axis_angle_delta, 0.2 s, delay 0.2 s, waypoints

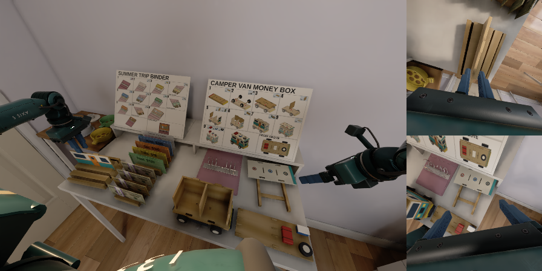R 474 -236 201, 40 31 -86, 61 -79 -1, 110. L 396 633 149, -1 -1 -100, -99 -12 1, 18. Base. Head 16 39. Camera 112 24 569, 75 22 -62, 28 -96 0

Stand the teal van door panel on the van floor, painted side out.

right position: 0.0 0.1 0.0; rotation: 0.16 0.01 0.99 0.8
left position: -0.1 -0.1 -3.7; rotation: 0.37 -0.21 -0.90 1.7
base: -0.1 0.0 0.0
head: -0.1 0.1
